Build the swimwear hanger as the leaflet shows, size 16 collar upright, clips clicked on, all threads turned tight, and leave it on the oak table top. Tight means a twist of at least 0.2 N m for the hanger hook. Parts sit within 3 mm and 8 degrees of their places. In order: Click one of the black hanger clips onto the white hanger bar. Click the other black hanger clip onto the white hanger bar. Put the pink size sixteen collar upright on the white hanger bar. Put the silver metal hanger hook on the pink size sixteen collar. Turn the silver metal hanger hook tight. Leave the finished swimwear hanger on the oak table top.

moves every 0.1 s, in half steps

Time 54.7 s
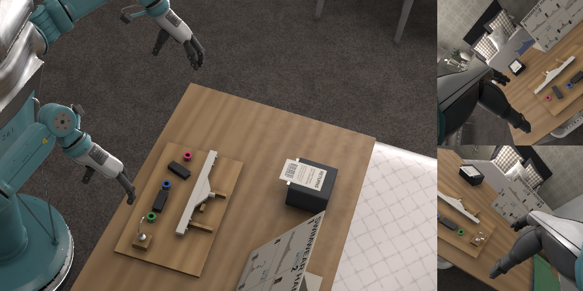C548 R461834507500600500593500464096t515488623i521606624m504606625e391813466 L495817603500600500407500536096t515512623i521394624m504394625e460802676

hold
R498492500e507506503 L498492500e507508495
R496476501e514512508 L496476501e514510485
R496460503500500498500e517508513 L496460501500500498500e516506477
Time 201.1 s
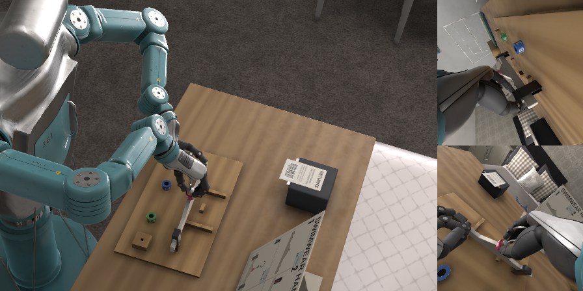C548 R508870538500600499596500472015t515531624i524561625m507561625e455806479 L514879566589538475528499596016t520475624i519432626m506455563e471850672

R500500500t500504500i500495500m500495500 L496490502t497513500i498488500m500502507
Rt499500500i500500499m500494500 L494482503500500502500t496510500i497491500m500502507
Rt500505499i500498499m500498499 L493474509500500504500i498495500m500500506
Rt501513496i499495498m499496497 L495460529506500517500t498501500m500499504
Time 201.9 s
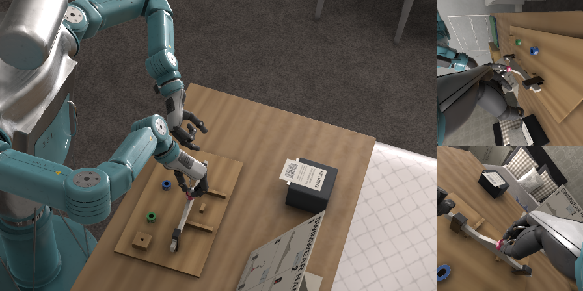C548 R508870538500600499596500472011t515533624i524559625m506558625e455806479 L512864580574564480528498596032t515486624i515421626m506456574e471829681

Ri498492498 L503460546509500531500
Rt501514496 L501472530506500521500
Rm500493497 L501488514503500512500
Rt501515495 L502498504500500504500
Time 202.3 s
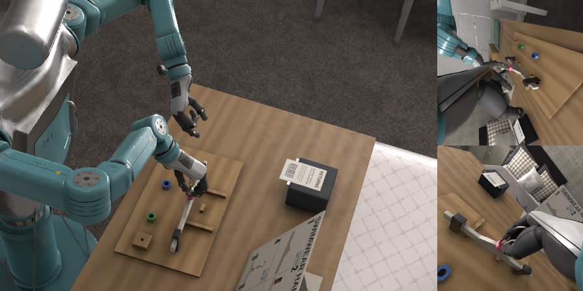C548 R508870538500600499596500472011t515533624i524559625m507558625e455806480 L512860585565574482528498596032t515486624i515421626m506456574e469820685

hold
Rt502516495i499492497m499493497 L500500500
hold
R500494500t502517495i498491497
R502486500
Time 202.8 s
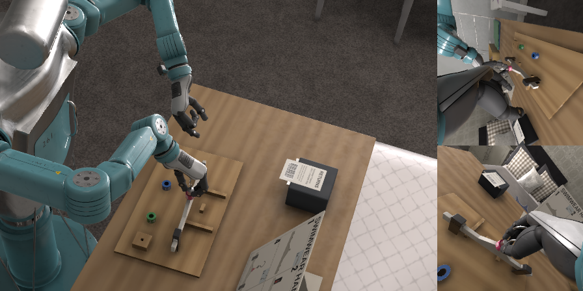C548 R508869538500600499596500472010t515533624i524559625m506558625e455806479 L512860585565574482528498596032t515486624i515421626m506456574e469820685

R514474499t502517494e498482502
R528466497m500492497e501482508
R558468494500502500500t502518493i498490496e506488517
R585480489t502517494e513500531
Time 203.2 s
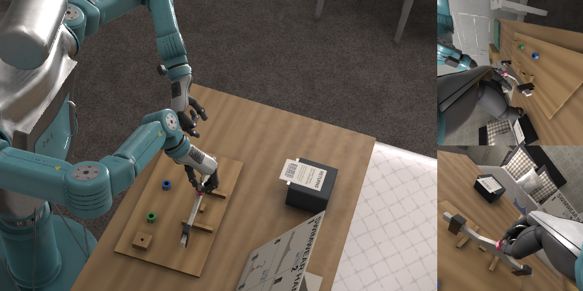C548 R517864537500600499596500471010t515533624i524559625m507558625e455803481 L512860585565574482528498596032t515486624i515421626m506456574e469820685

R603496487500504500500e518514542
R605512489e524528554
R588524491500502498500e519532548
R566528493e514530541
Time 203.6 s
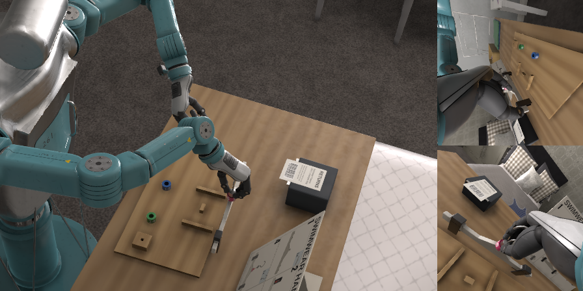C548 R536866535499600499595501469010t516533624i524559625m507558625e459807491 L512860585565574482528498596032t515486624i515421626m506456574e469820685

R538528496
R516526498
R504522500
R500516500
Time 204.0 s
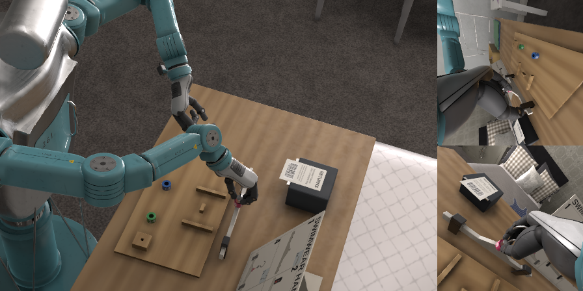C548 R540871534500600499595500469010t516533624i524559625m507558625e461812495 L512860585565574482528498596032t515486624i515421626m506456574e469820685

R500508500
R500504500
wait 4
R500502500500502500500t501514496i499492497m499493497
Rt500505499i499497499m500497499
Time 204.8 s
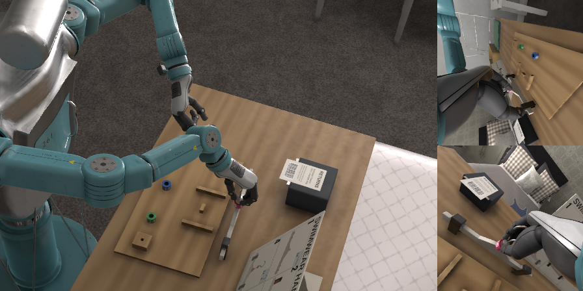C548 R540872534500600499595500469010t515533624i524559625m507558625e461812495 L512860585565574482528498596032t515486624i515421626m506456574e469820685

Rt500499500i500501500m500501500
Rt500499500i500502500
Rt500499500i500502500m500502500
R500500500t500498500i500502500m500503500
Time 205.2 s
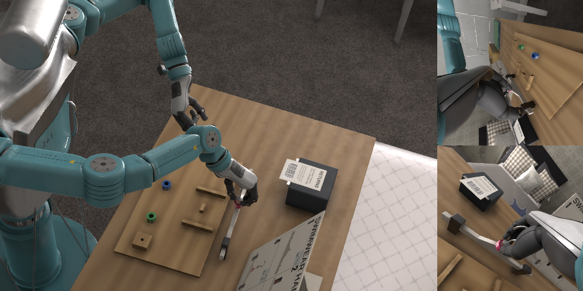C548 R540872534500600499595500468014t515531625i524561625m507560626e461812495 L512860585565574482528498596032t515486624i515421626m506456574e469820685

R500494500t500495500i500505500m500507500
R500488500t500490500i500510500m500512500
R500476500t500486500i500515500m500515500
R500466500t500488500i500513500m500513500
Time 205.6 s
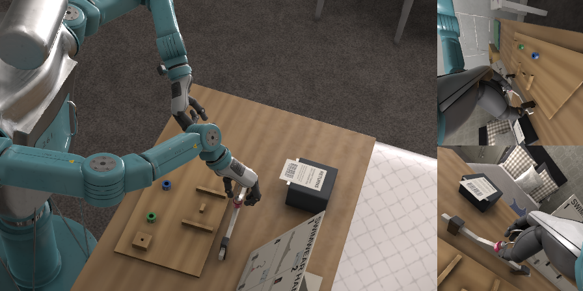C548 R540870535500600499595500468035t515521625i524571625m507572626e461811495 L512860585565574482528498596032t515486624i515421626m506456574e469820685

R500452500t500493500
R500440500
R500424500e494458501
R496414498e492448501
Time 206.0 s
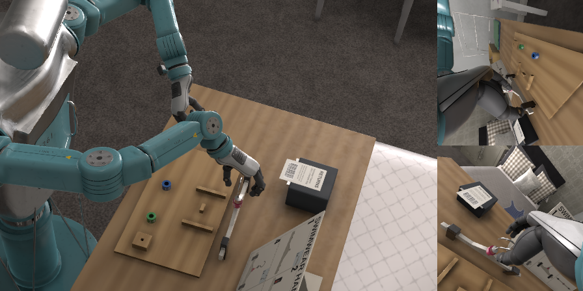C548 R540857534500600499595499468050t515514625i524579625m507579626e460805495 L512860585565574482528498596032t515486624i515421626m506456574e469820685

R485418493
R468432483
R442456468
R419476456
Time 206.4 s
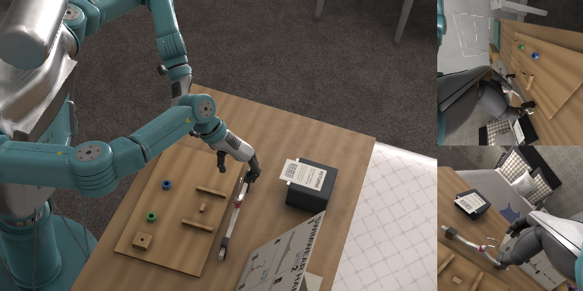C548 R533843531501600499595499469050t515514625i524579625m507580626e456796488 L512860585565574482528499596032t515486624i515421626m506456574e469820685

R406488449
R406492449e447480413
R425496459
R449498473
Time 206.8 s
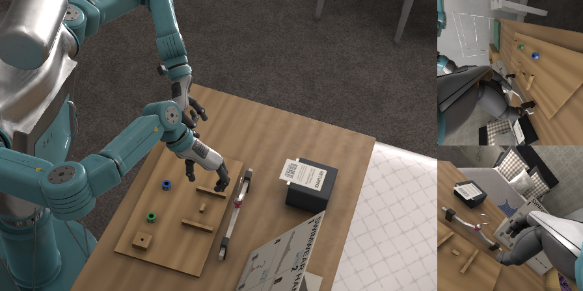C548 R515841521501600499595499469050t515514625i524579625m507580626e446792470 L512860585565574482529498596032t515486624i515421626m506456574e469821685

R474500487
hold
hold
hold
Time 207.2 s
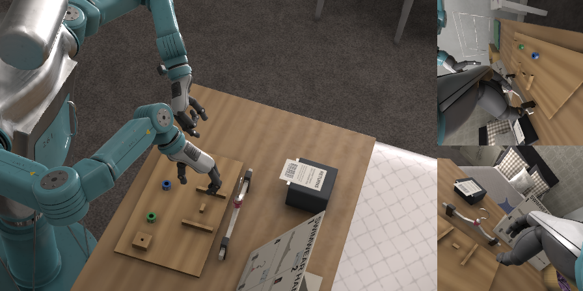C548 R512841519500600499595499468050t515514625i524579625m507580626e444792468 L512860585565574482528498596032t515486624i515421626m506456574e469821685

hold
hold
hold
hold
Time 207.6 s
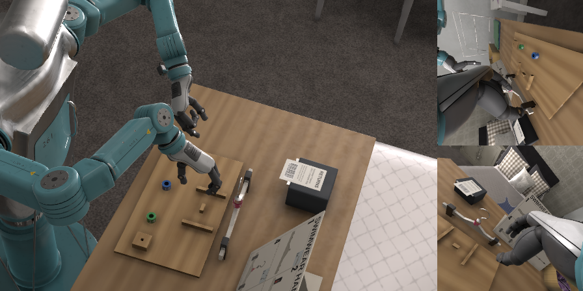C548 R512841519500600499595500468050t515514625i524579625m507580626e444792468 L512860585565574482528498596032t515486624i515421626m506456574e469821685

hold
hold
hold
hold
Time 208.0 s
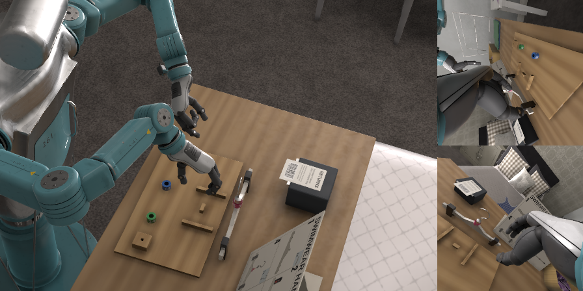C548 R512841519500600499595500468050t515514625i524579625m507580626e444792468 L512860585565574482528498596032t515486624i515421626m506456574e469821685

done
